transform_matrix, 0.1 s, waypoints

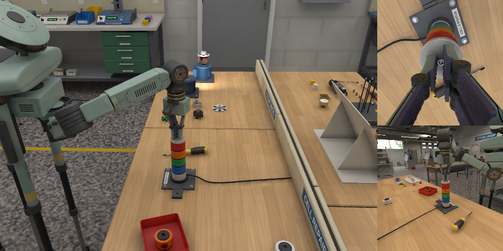R 716 -79 218, 0 0 -100, -93 37 0, 7. Base. Camera 838 -1132 848, -7 87 -49, 100 7 -2
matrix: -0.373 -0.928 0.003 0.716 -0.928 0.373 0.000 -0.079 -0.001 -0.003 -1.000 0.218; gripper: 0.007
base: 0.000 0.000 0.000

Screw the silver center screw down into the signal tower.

matrix: -0.697 -0.717 0.000 0.715 -0.717 0.697 -0.003 -0.078 0.002 -0.002 -1.000 0.219; gripper: 0.019
